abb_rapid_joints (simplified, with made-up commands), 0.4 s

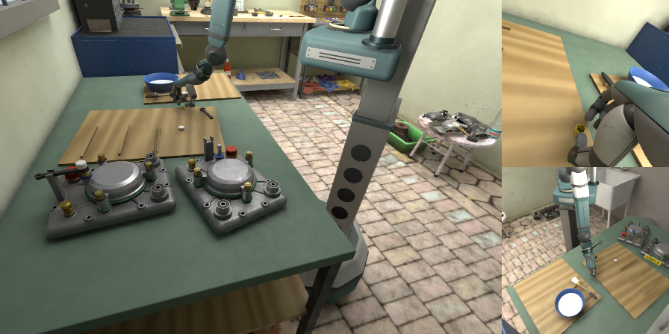R joints -22 62 108 -29 24, 555 234 818, -2 25 -97, 100 6 -1, 12, tips 17 28 107, 18 66 108, 6 43 75. Torso joints 747. Base. Camera -133 946 1251, 38 -71 -59, -86 -50 6
MoveAbsJ [-22.4,61.9,107.5,-28.6,23.9], v10, fine, tool0;
g_MoveTo 12.2;
Set_thumb [17.1,27.5,106.7];
Set_index [17.5,66.1,107.6];
Set_middle [6.3,43.4,74.5];
Set_torso [747.2];
Set_base [0.0,0.0,0.0];

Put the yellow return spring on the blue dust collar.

MoveAbsJ [-22.7,64.0,106.1,-29.2,24.0], v40, fine, tool0;
Set_thumb [17.1,27.3,106.8];
Set_index [17.5,65.6,108.1];
Set_middle [5.5,43.5,74.2];
